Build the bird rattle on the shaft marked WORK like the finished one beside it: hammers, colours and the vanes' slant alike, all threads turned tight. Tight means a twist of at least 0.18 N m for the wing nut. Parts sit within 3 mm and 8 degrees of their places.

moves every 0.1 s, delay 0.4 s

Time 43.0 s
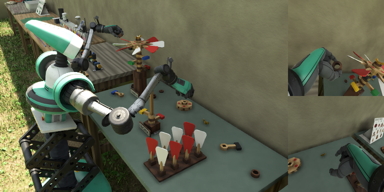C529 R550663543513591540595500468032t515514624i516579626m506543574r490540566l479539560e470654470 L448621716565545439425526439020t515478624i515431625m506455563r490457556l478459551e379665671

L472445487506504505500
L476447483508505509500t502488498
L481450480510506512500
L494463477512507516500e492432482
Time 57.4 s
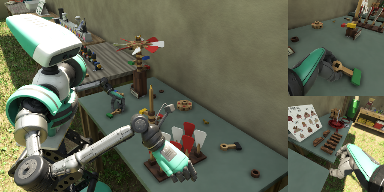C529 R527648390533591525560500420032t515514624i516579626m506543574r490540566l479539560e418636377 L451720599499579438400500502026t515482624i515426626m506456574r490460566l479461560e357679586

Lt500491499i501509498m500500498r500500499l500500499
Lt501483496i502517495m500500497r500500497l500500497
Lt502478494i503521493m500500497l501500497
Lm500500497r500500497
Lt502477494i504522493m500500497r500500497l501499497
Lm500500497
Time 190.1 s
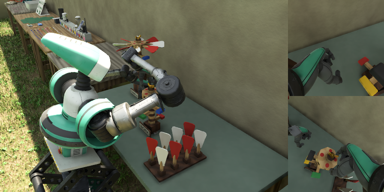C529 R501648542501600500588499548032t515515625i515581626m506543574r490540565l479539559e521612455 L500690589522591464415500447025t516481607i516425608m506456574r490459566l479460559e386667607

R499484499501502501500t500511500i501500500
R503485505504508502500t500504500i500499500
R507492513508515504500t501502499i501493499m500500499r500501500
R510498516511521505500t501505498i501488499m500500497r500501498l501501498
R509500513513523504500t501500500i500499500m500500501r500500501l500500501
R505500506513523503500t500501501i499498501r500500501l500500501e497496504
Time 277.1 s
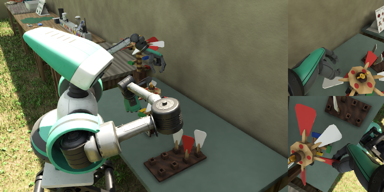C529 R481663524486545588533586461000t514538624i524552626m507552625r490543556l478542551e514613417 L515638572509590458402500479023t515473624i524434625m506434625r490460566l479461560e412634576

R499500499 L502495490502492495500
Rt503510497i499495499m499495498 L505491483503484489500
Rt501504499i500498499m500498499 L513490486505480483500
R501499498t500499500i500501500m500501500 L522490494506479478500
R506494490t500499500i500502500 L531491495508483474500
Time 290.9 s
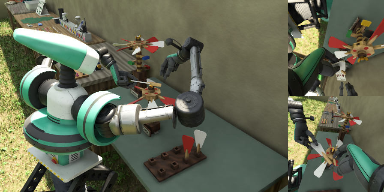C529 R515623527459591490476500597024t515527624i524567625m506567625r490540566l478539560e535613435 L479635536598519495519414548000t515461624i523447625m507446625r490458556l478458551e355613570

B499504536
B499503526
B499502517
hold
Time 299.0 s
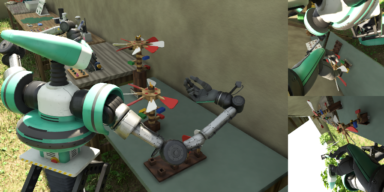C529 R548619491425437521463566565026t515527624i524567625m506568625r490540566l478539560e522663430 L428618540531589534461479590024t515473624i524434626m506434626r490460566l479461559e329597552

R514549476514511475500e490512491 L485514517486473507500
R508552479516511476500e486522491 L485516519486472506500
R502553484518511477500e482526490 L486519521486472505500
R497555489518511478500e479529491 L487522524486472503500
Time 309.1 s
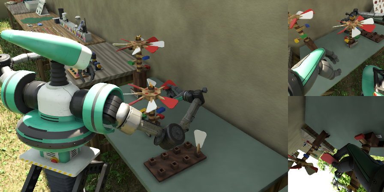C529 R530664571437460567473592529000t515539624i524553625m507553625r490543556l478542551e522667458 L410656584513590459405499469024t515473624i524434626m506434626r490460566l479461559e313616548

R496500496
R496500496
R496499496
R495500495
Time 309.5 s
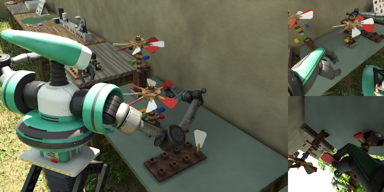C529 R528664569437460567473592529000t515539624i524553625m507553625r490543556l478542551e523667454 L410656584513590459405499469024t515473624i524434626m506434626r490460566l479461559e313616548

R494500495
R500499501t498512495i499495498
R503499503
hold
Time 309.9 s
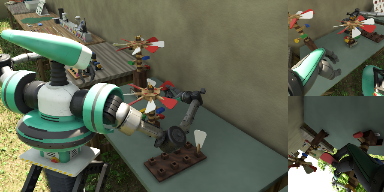C529 R527664568437460567473592529000t517539624i524553625m507553625r490543556l478542551e523667453 L410656584513590459405499469024t515473624i524434626m506434626r490460566l479461559e314616548

hold
hold
hold
Rt499506498i500498499m499497498
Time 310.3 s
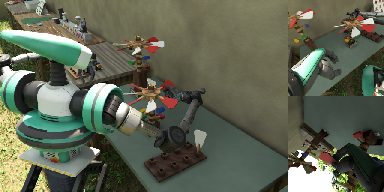C529 R527664568437460567473592529000t517539624i524553625m507553625r490543556l478542551e523667453 L410656584513590459405499469024t515473624i524434626m506434626r490460566l479461559e313616548

R500500500t500501500i500500501m500499500
Rt500499500i500501500m500501500
R500500500t500498500i500501500m500502500
Rt500498500i500502499m500502500
Rt500497500i500503500m500503500
Rt499492500i500509500m500510500r500498504l500499503
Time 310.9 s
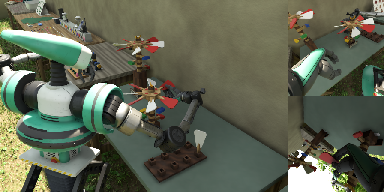C529 R527664568437460567473592529001t517538624i524554626m506554625r490543556l478542551e523667453 L410656584513590459405499469024t515473624i524434626m506434626r490460566l479461559e313616548

Rt499492500i500510500m500511500
Rm500508500r500498507l501498506
Rt499497500r500500504l500499503
Rr500500504l500500503
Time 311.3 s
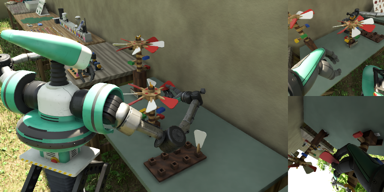C529 R527664568437460567473592529005t517536624i524556625m506556626r490543556l478542551e523667453 L410656584513591459405499469024t515473624i524434626m506434626r490460566l479461559e313616548

Rr500500502l500500502
R504503496r500500502
R511508489r500500502
R517511483l501500501
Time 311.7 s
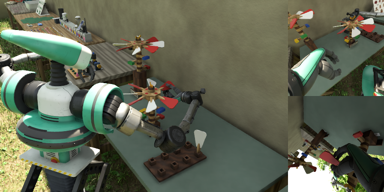C529 R527664568437460567473592529023t515528624i524566625m506566626r490541562l478540556e523667453 L410656584513590459405499469024t515473624i524434626m506434626r490460566l479461559e313616548

R521511479500500498500r500499501
R525508473501498495500t500499500i500501500m500501500r500499501
R529502464503496491500l500499501
R532498457504495486500
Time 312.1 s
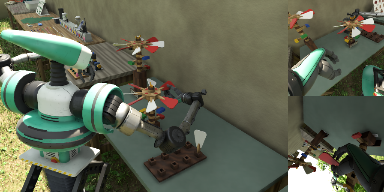C529 R530667565437460567473592529023t515527624i524566625m506566626r490541565l478540558e523667451 L410656584513590459405499469024t515473624i524434626m506434626r490460566l479461559e313616548

R533496454505494483500
R532495452506493480500
R531495451507492478500
R530494451508492476500
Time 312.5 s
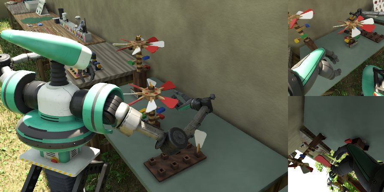C529 R539670554433464565479593530025t515527624i524566625m506567626r490540566l479540559e524665447 L410656584513590459405499469024t515473624i524434626m506434626r490460566l479461559e313616548

R528494451510491475500
R526495452511490474500
R523497454511490473500
R520498457511491472500
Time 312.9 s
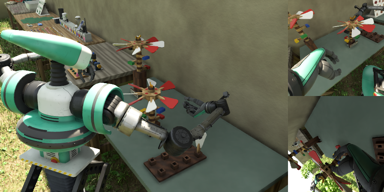C529 R552669533419481556503593536025t515527624i524567625m506567626r490540566l478539560e527657438 L410656584513590459405499469024t515473624i524434626m506434626r490460566l479461559e313616548

R517499460512491473500
R515500463513491473500
R513502465513491473500
R510505468513492473500e487514484
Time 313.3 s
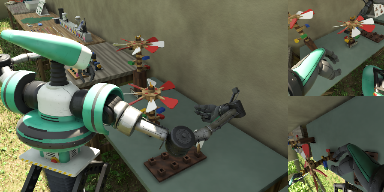C529 R563668511411507544532580551025t515527624i524567625m506567626r490540566l478539560e528651429 L410656584513590459405499469024t515473624i524434626m506434626r490460566l479461559e313616548

R507507471514492473500e485517484
R504510474514492473500
R500514478514493474500
R497517485513495476500
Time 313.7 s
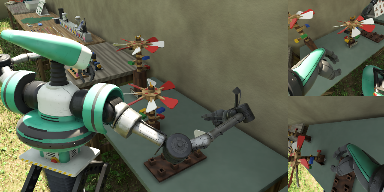C529 R569669494415537537552553567025t515527624i524567625m506567626r490540566l478539560e524655423 L410656584513590459405499469024t515473624i524434626m506434626r490460566l479461559e313616548

R494519491510496480500
R494514496507497487500
R497507499
R499502500501499499500
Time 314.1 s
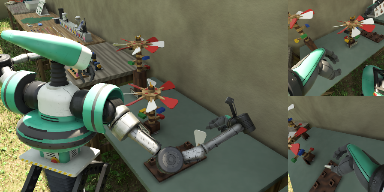C529 R571676482434564539558511580025t515527624i524567625m506567626r490540566l478539560e513667416 L410656584513590459405499469024t515473624i524434626m506434626r490460566l479461559e313616548

R500500500
hold
R497502502
R493508505500499500500
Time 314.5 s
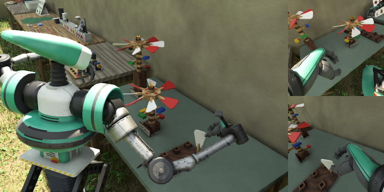C529 R570681481443570543556495582025t515527624i524567625m506567626r490540566l478539560e508671415 L410656584513591459405499469024t515473624i524434626m506434626r490460566l479461559e313616548

R490513507
R489515508
R489514508
R490513507
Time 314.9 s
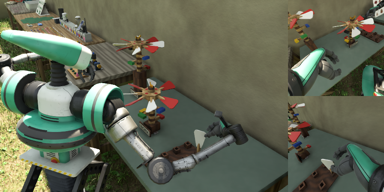C529 R569682482443570543556495583025t515527624i524567625m506567626r490540566l478539560e508671415 L410656584513591459405499469024t515473624i524434626m506434626r490460566l479461559e313616548

R492508504
R496504502
hold
hold
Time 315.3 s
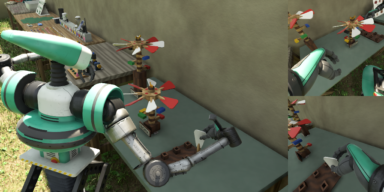C529 R565688485443570542555495583025t515527624i524567625m506567626r490540566l478539560e505675415 L410656584513591459405499469024t515473624i524434626m506434626r490460566l479461559e313616548

Rt500505500i500495500m500494500
hold
Rt500505500i500495500m500494500
Rt500504500i500495500m500494500
Rt500504500i500495500m500494500
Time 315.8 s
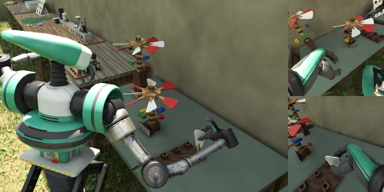C529 R563690486443570542555495583025t515527624i524567625m506567626r490540566l478539560e503676415 L410656584513591459405499469024t515473624i524434626m506434626r490460566l479461559e313616548

Rt500504500i500495500m500494500
Rt500504500i500494500m500494499
Rt500504500i500494500m500494500
Rt500505500i499494500m500496500
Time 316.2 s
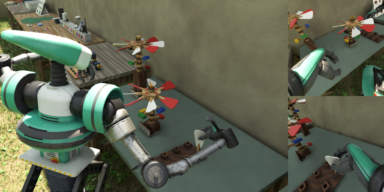C529 R563690486443570542555495583014t515532624i524561625m506560626r490540566l478539560e503676415 L410656584513591459405499469024t515473624i524434626m506434626r490460566l479461559e313616548

Rt500502499i499499499m500499499
Rt500507497i499498498m499497497r500500499l501500499
Rt501512495i499496497m499495496r500500497l501500497
Rt501513496i499495498m499494497
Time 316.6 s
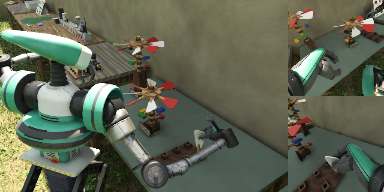C529 R563690486443570542555495583002t515536625i524554626m507553626r490540566l478539560e503676415 L410656584513591459405499469024t515473624i524434626m506434626r490460566l479461559e313616548

R500499500t501511496r500500497
R500496500r500500497l501501497
R500493500
R500490500r500500497
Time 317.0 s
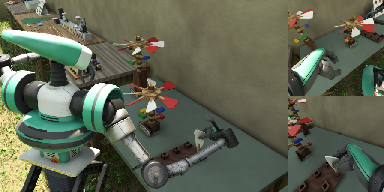C529 R563690486443570542555495583000t515538624i524553625m506553625r490540565l479539558e503676415 L410656584513591459405499469024t515473624i524434626m506434626r490460566l479461559e313616548

R500488499r500500497l500500498
R500485499
R500483500r500501497l500500498
R499486500
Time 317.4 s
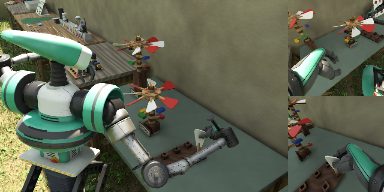C529 R563688486443570542555495583000t515538624i524553625m506552625r490540561l479540555e503676415 L410656584513591459405499469024t515473624i524434626m506434626r490460566l479461559e313616548

R499493500
R500498500m500494497r499501499l500501499
hold
hold
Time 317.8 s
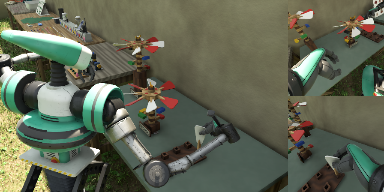C529 R563682486443570542555495583000t515538624i524553625m506552625r490540558l479540553e505675415 L410656584513591459405499469024t515473624i524434626m506434626r490460566l479461559e313616548

R500488507498501506500r500502499l500501499
R500475515496503513500e517484503
R501471526494506520500
R501473535492508526500
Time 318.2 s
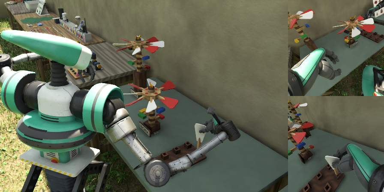C529 R563681486443570542555495583000t515538624i524553625m507552625r490541557l479541551e505674415 L410656584513591459405499469024t515473624i524434626m506434626r490460566l479461559e313616548

R501479540491509528500
R501486541491509529500
R500492542491510529500
R499496542491510529500
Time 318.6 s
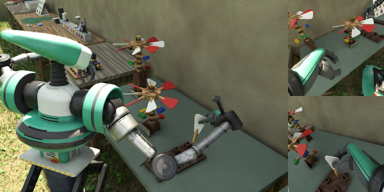C529 R563671494431558542559513580000t515538624i524553625m507552625r490543556l478542551e511669416 L410656584513591459405499469024t515473624i524434626m506434626r490460566l479461559e313616548

R497499542492510529500
R496501542492510528500
R493503542491509528500
R489504542491509529500
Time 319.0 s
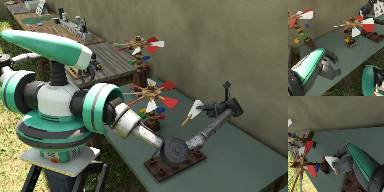C529 R563664512417530546555548568000t515538624i524553625m507552625r490543556l478542551e522660424 L410656584513591459405499469024t515473624i524434626m506434626r490460566l479461559e313616548

R483505541492510529500
R478505538492509528500
R476503529493508523500
R478500519495506517500
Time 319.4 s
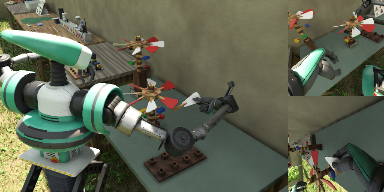C529 R561663530417500555536575555000t515538624i524553625m507552625r490543556l478542551e527655434 L410656584512591459405499469024t515473624i524434626m506434626r490460566l479461559e313616548

R486500509497503509500
hold
hold
R500500499500500500500
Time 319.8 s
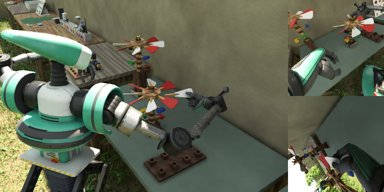C529 R553664546429476566511589544000t515538624i524553625m507552625r490543556l478542551e526660440 L410656584512591459405499469024t515473624i524434626m506434626r490460566l479461559e313616548

hold
hold
hold
R498500499501501500500
R496501498502502501500
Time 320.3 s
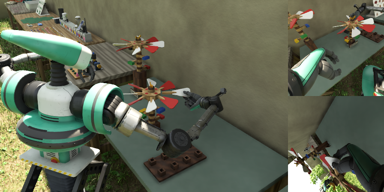C529 R551664547431473567507590543000t515538624i524553625m507552625r490543556l478542551e525662440 L410656584513591459405499469024t515473624i524434626m506434626r490460566l479461559e313616548

R495501498502501501500e498501492
R495501498502501500500m499493496
R495500499
R494500500
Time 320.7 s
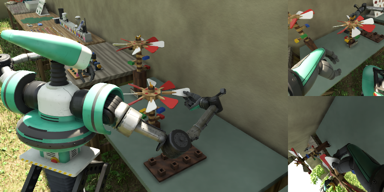C529 R550664547432472568507590544000t515538624i524553625m507552625r490543556l478542551e525662438 L410656584513590459405499469024t515473624i524434626m506434626r490460566l479461559e313616548

R494500500
R495500500
R495500500
R494499500
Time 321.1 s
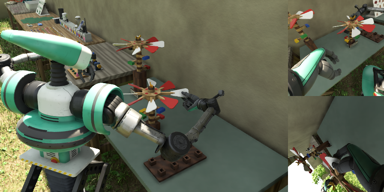C529 R548664546433471568507589545000t515538624i524553625m506552625r490543556l478542551e524663436 L410656584513590459405499469024t515473624i524434626m506434626r490460566l479461559e313616548

R494499500
R494500500
R495500499
R495499499
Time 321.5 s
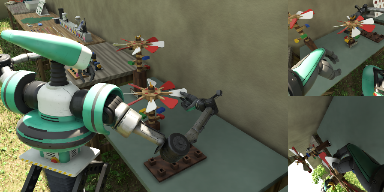C529 R546665547433471568507589545000t515538624i524553625m506552625r490543556l478542551e524663435 L410656584513590459405499469024t515473624i524434626m506434626r490460566l479461559e313616548

R495499500
R494500500
R494500500
R494500500
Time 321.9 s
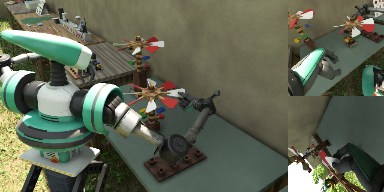C529 R544664546433471568507589545000t515538624i524553625m506552625r490543556l478542551e523664433 L410656584513590459405499469024t515473624i524434626m506434626r490460566l479461559e313616548

R495500500
R495500500
R494499500
R493500500
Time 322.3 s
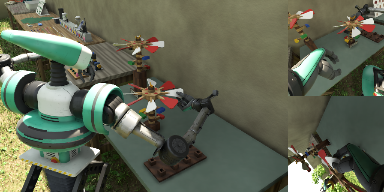C529 R541664547433471568507589545000t515538624i524553625m506552625r490543556l478542551e522664432 L410656584513590459405499469024t515473624i524434626m506434626r490460566l479461559e313616548

R500500500
hold
hold
Rt499511497i499497499m499494497
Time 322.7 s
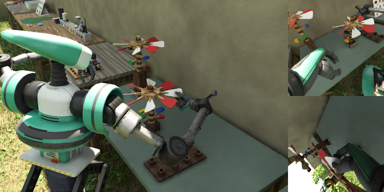C529 R540664547433471568507589545000t516538624i524553625m506552624r490543556l478542551e522664431 L410656584512591459405499469024t515473624i524434626m506434626r490460566l479461559e314616548

hold
hold
hold
R500500500
hold
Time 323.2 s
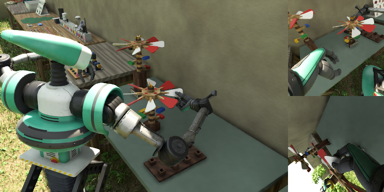C529 R540665547433471568507589545000t515538624i523553625m506552625r490543556l478542551e522664432 L410656584513591459405499469024t515473624i524434626m506434626r490460566l479461559e313616548

hold
hold
R500499499
R500499498500501500500
hold
R499500498500501500500
R499500498500501500500
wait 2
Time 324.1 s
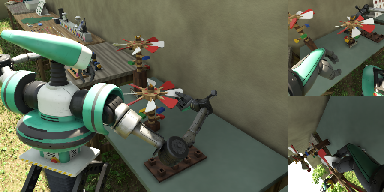C529 R540664546433471568508589545000t515538624i523553625m506552625r490543556l478542551e522664431 L410656584513590459405499469024t515473624i524434626m506434626r490460566l479461559e313616548

R500500499500501500500
Rt498510496i499496498
R499500498500501500500
R499499498500501500500
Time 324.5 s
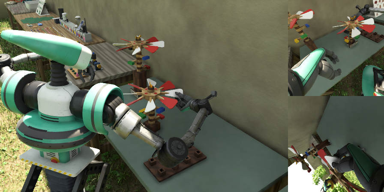C529 R540665546434471569508589545000t515538624i523553625m506552625r490543556l478542551e521664430 L410656584513590459405499469024t515473624i524434626m506434626r490460566l479461559e313616548

R499499498500501500500
hold
hold
hold
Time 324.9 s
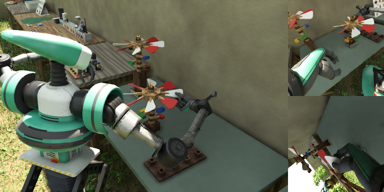C529 R540665545435471570509589545000t515538624i523553625m506552625r490543556l478542551e521665429 L410656584513590459405499469024t515473624i524434626m506434626r490460566l479461559e313616548

Rt499505499i500498500m500497499
Rt500500501i500499500m500499500
Rt500499500i500501500m500501500
Rt500499499i500502499m500502499
Rt500498499i500503500m500503500
Rt500497500i500503500m500503500
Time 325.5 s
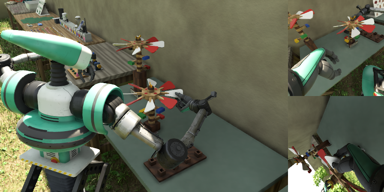C529 R540665545436471571509589545000t515537624i524553625m506552625r490543556l478542551e521665428 L410656584513590459405499469024t515473624i524434626m506434626r490460566l479461559e313616548

Rt500491500i500509500m500511500r500499504l500499503
Rt500493500i500510500m500511500
Rr500498507l501498506
Rl500499503
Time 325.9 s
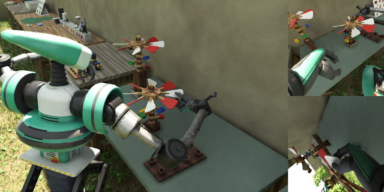C529 R540665545436471571509589545005t515535624i524556625m506555625r490543556l478542551e521665428 L410656584513591459405499469024t515473624i524434626m506434626r490460566l479461559e313616548

Rr500501503
Rr500500502l500500502
Rr500500502
hold
